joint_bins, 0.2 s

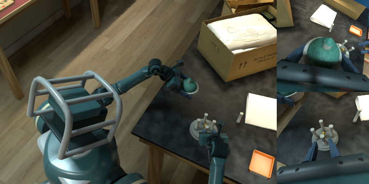R joints 41 41 -31 106 -114 65 -9, 557 -150 101, 54 57 -61, 73 -68 0, 33. L joints 55 16 -30 85 -127 73 -11, 639 57 158, 55 -58 -59, -72 -69 1, 98. Torso joints 259. Base. Camera -120 -484 1141, 42 52 -75, 77 -64 0

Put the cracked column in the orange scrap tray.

129 124 125 124 125 126 127 76 128 128 128 128 128 128 128 203 128 128 128 128
